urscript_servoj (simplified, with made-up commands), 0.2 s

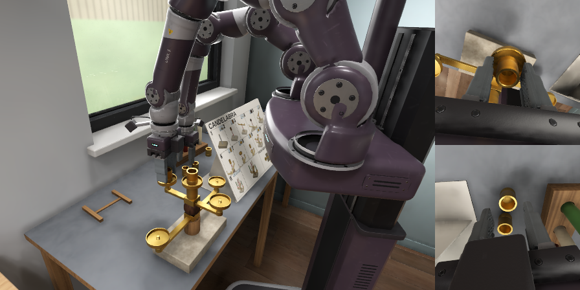R joints 10 49 40 80 0 11 -80, 422 -253 74, 0 0 -100, 95 -32 0, 44. L joints -23 30 35 93 0 22 -169, 405 43 199, 0 0 -100, -21 -98 0, 39. Torso joints 823. Base. Camera 216 614 582, 8 -89 -44, -99 -12 5
right: servoj([0.1715, 0.8632, 0.6897, 1.3948, -0.0070, 0.1960, -1.4047])
right: rq_move(136)
left: servoj([-0.3979, 0.5227, 0.6072, 1.6245, 0.0019, 0.3850, -2.9561])
left: rq_move(148)
set_torso([0.823])
set_base([0.000, 0.000, 0.0000])

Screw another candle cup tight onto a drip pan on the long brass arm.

right: servoj([0.1718, 0.8633, 0.6897, 1.3947, -0.0064, 0.1958, -1.4055])
left: servoj([-0.3975, 0.5219, 0.6072, 1.6255, 0.0004, 0.3862, -2.9664])
left: rq_move(146)
set_base([0.000, 0.000, 0.0006])
